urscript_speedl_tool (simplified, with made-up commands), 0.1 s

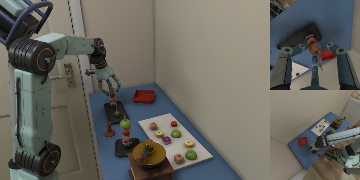R -147 493 1024, 20 96 21, 67 -29 69, 42, tips 0 -29 147, 24 14 147, -25 15 147. Base. Camera 605, -2 44 90, 100 5 0

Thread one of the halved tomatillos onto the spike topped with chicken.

speedl(in_tool([0.000, 0.028, -0.096, 0.00, 0.00, 0.00]), a=5)
rq_move(180)
set_thumb([0.000, 0.000, 0.000])
set_index([0.000, 0.000, 0.000])
set_middle([0.000, 0.000, 0.000])
set_base([0.000, 0.000, 0.00])
